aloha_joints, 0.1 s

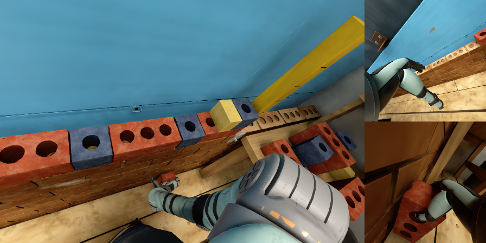R joints 18 10 -14 39 115 69 -19, 249 -396 168, 29 -25 -93, -45 -89 10, 59, tips 11 13 103, 18 90 102, 4 80 105. L joints -67 65 133 114 158 -105 40, 319 456 1005, 0 0 -100, -100 0 0, 81, tips 13 10 103, 18 -89 104, 3 -90 105. Torso joints 22. Base. Head -49 38. Camera 294 -66 1065, 16 -59 -79, -66 -66 36
[-1.163, 1.135, 2.327, 1.987, 2.766, -1.841, 0.699, 1.00, 0.013, 0.010, 0.103, 0.018, -0.089, 0.104, 0.003, -0.090, 0.105, 0.314, 0.170, -0.250, 0.687, 2.011, 1.198, -0.337, 0.73, 0.011, 0.013, 0.103, 0.018, 0.090, 0.102, 0.004, 0.080, 0.105, 0.022, 0.000, 0.000, 0.000, -0.854, 0.662]

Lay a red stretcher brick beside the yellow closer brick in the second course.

[-1.159, 1.135, 2.318, 1.990, 2.762, -1.839, 0.697, 1.00, 0.013, 0.010, 0.103, 0.018, -0.089, 0.104, 0.003, -0.090, 0.105, 0.225, 0.182, -0.246, 0.861, 2.004, 1.268, -0.432, 0.54, 0.017, 0.052, 0.089, 0.017, 0.069, 0.106, 0.004, 0.073, 0.106, 0.023, 0.000, 0.000, 0.000, -0.854, 0.662]
